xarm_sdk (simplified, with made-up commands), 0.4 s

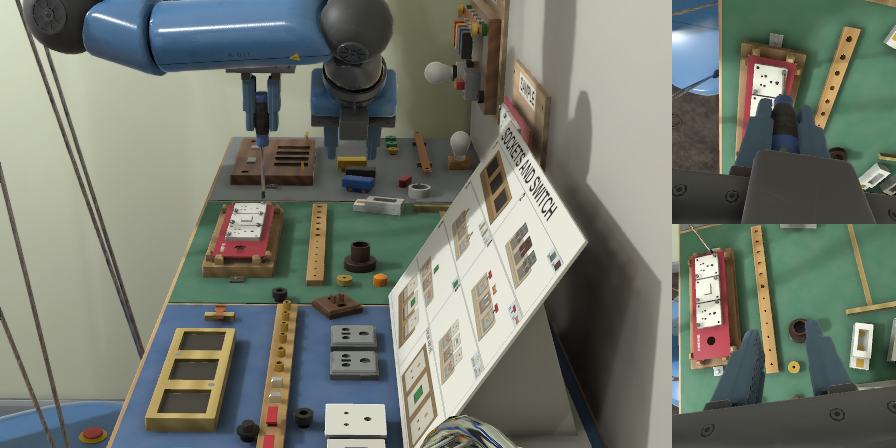R 510 -175 180, 0 67 -75, 100 0 -1, 37. L 387 47 154, 0 0 -100, 100 -1 0, 22. Base. Camera 487 -1382 510, 0 94 -34, 100 0 1
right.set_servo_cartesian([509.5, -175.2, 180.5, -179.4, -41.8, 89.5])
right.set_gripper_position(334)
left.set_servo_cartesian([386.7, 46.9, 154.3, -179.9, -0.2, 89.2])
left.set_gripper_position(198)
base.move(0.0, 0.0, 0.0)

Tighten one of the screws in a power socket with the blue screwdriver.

right.set_servo_cartesian([509.5, -175.3, 180.4, -179.5, -41.8, 89.5])
left.set_servo_cartesian([386.4, 46.9, 153.6, -179.8, -0.2, 118.9])
left.set_gripper_position(2)
base.move(0.0, 0.1, 0.0)
